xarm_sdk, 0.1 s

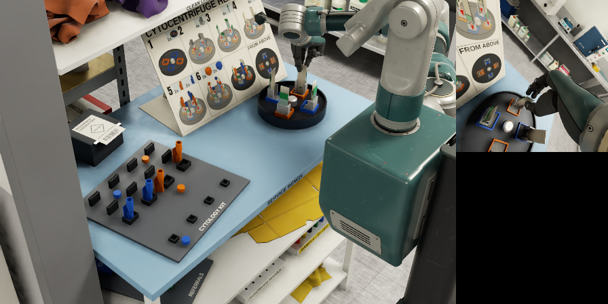R 575 -461 119, 1 -5 -100, 23 -97 5, 12, tips 15 33 125, 24 60 126, 6 60 125, -10 40 64, -21 39 58. Base. Camera -343 834 1113, 52 -56 -64, -74 -68 0
arm.set_servo_cartesian([574.8, -461.1, 119.1, 177.4, 0.3, 13.2])
arm.set_gripper_position(106)
arm.move_thumb(15.0, 33.3, 124.8)
arm.move_index(23.6, 60.4, 125.6)
arm.move_middle(6.1, 60.2, 125.3)
arm.move_ring(-9.5, 40.0, 64.1)
arm.move_little(-21.3, 39.0, 57.9)
base.move(0.0, 0.0, 0.0)

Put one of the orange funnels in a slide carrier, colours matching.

arm.set_servo_cartesian([574.7, -460.7, 139.0, 177.4, 0.2, 13.2])
arm.set_gripper_position(111)
arm.move_thumb(15.1, 33.1, 124.9)
arm.move_ring(-9.6, 40.3, 64.9)
arm.move_little(-21.0, 38.9, 58.6)
base.move(0.0, -0.1, 0.0)
